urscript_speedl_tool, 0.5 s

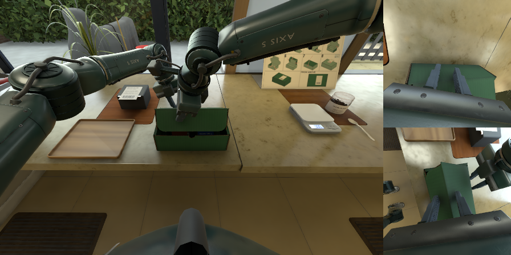R -34 263 366, -27 88 39, -1 -40 91, 37. L -47 347 512, 34 94 -2, 94 -34 -2, 31. Base. Head 0 42. Camera 1337, 0 67 74, 100 0 0

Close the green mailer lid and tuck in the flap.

speedl(in_tool([-0.015, -0.027, 0.054, -0.12, 0.00, -0.02]), a=5) # right
rq_move(158) # right
speedl(in_tool([0.000, 0.000, 0.000, 0.00, 0.00, 0.00]), a=5) # left
rq_move(184) # left
set_base([0.000, 0.000, 0.000])
set_head([0.00, 0.00])
